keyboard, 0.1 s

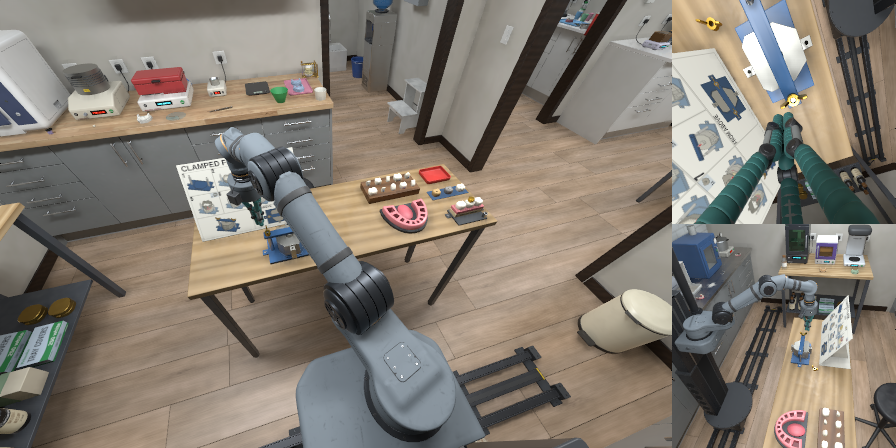R -265 668 596, 0 100 0, 56 0 -83, 2. Base. Camera 819, 0 75 66, 100 0 0

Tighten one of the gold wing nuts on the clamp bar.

> d5 r2 s5 q3 z40
